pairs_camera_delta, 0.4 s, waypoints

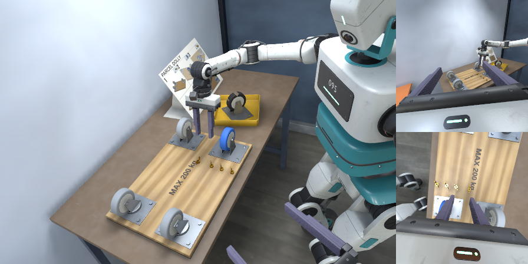R 26 5 1164, 6 87 49, -86 -21 46, 48. L 119 182 528, -53 -43 73, 82 -47 32, 128. Base. Camera 919, -15 -75 -64

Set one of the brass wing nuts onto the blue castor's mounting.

R: position x=-32 y=+87 z=+50 rotation rx=+10.2 ry=+1.9 rz=-4.9 | L: position x=+0 y=+0 z=+0 rotation rx=+0.0 ry=+0.0 rz=+0.1 | base forward=+0 left=+0 turn_left=+0.0
